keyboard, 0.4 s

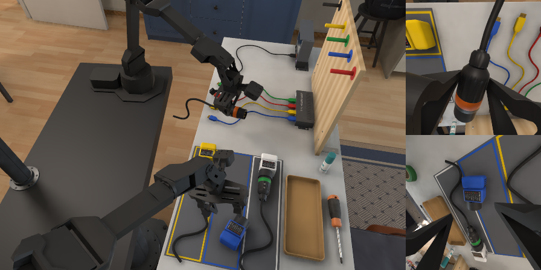R 64 720 319, 34 94 -9, -89 35 30, 66. L 94 721 695, 14 99 1, 46 -8 88, 37. Camera 847, 0 78 63, 100 0 0

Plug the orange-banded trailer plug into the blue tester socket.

R> d17 f15 s23 i5 e10 j15 L> x10
